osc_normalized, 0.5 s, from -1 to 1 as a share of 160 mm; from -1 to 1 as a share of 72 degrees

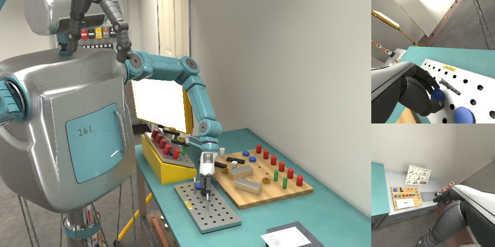R 452 -281 661, 0 0 -100, 100 0 0, 96, tips 15 -12 123, 21 106 124, 4 106 125. L 311 310 46, 0 0 -100, -50 86 0, 22, tips 15 -28 124, 23 -65 125, 6 -65 125. Base. Camera 896 -704 767, -51 78 -37, 84 54 -2

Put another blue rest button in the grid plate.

[0.000, 0.000, 0.000, 0.000, 0.000, 0.000, -1.00, 0.000, 0.000, 0.000, 0.000, 0.000, 0.000, 0.000, 0.000, 0.000, -0.004, 0.000, -0.072, 0.000, 0.000, 0.000, 0.86, 0.000, 0.000, 0.000, 0.000, 0.000, 0.000, 0.000, 0.000, 0.000, 0.000, 0.000, 0.000]
